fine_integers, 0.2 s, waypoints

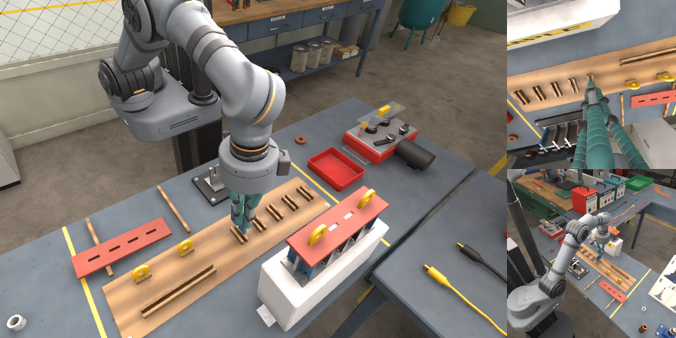R 79 572 88, 0 0 -100, 86 50 0, 8. Base. Camera 304 847 595, -46 -53 -71, -79 61 6
7859,57210,8844,-15667,-27214,47,800,0,0,0

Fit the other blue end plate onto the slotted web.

7155,54188,11292,-15732,-27166,107,18,39,3,0
